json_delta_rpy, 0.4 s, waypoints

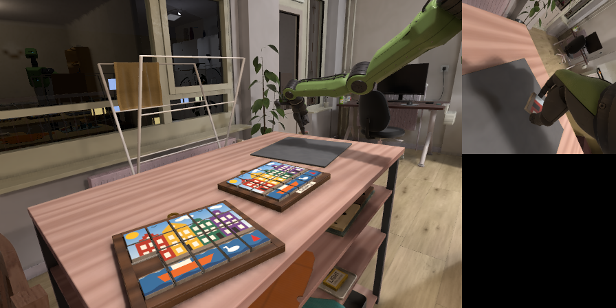R 408 -643 71, -29 13 -95, -14 -99 -9, 25, tips 15 19 124, 15 74 125, 7 45 63, -10 43 56. Base. Camera 501 620 335, 20 -94 -29, -98 -19 -5

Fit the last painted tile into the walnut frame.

{"arm": {"position": {"x": 87.1, "y": 59.0, "z": 9.3}, "rotation": {"roll": 4.1, "pitch": -2.8, "yaw": 25.3}, "grip": 0.10, "thumb": {"thumb_x": 1.0, "thumb_y": 11.4, "thumb_z": -1.9}, "index": {"index_x": 1.3, "index_y": -11.8, "index_z": -1.9}, "middle": {"middle_x": 0.0, "middle_y": 0.0, "middle_z": -0.1}, "ring": {"ring_x": 0.0, "ring_y": 0.0, "ring_z": -0.1}}}
